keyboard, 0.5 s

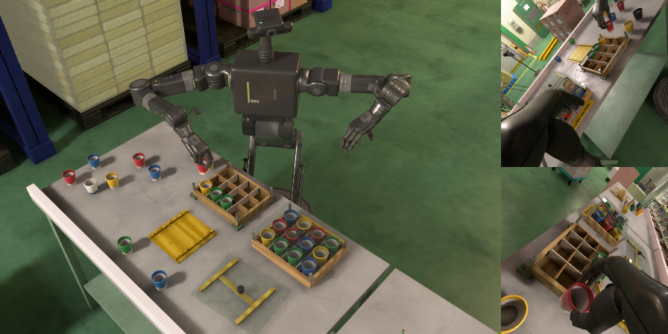R -246 1295 1494, -1 100 1, 77 1 -64, 41, tips 15 18 124, 24 74 125, 7 74 125, -10 41 61, -22 40 55. L 358 1147 1415, 1 100 0, 94 0 33, 96, tips 15 12 123, 21 -106 124, 4 -106 125, -13 -107 122, -28 -104 102. Base. Camera 2265, -3 66 75, 100 4 0

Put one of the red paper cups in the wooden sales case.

R> d42 f11 s25 e4 x15 L> d1 f1 s1
